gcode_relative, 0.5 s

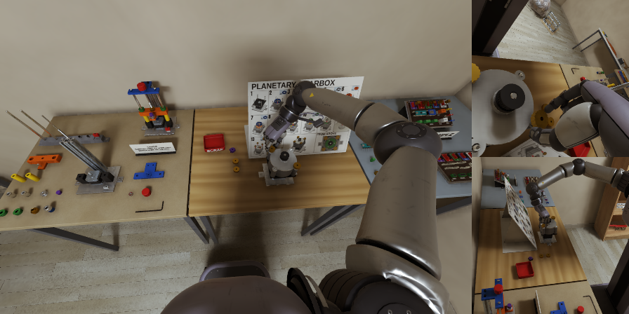R 510 -164 134, 1 -1 -100, -51 86 -1, 17, tips 13 20 104, 12 60 106, 6 38 53, -8 36 47. Base. Camera 122 -7 670, 55 -4 -83, -7 -100 0

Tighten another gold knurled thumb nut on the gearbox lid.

G91 G1 X0.6 Y-0.1 Z-0.3 A0.1 B-0.2 C63.1 S16.8
M100 (thumb) -1.2 -0.1 -0.1
M100 (middle) 0.0 -0.9 6.9
M100 (ring) 0.0 -1.2 6.3
